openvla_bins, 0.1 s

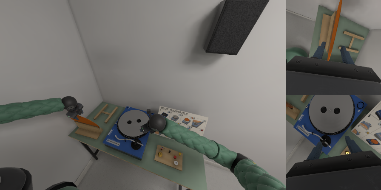R 25 233 679, -24 43 87, 86 -32 40, 75. L -523 170 786, -20 57 80, 26 -76 60, 50. Base. Head 9 39. Camera 924, 0 -78 -63

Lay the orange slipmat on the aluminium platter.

128 128 128 128 128 128 174 128 128 128 128 128 128 23 128 128 128 128 128
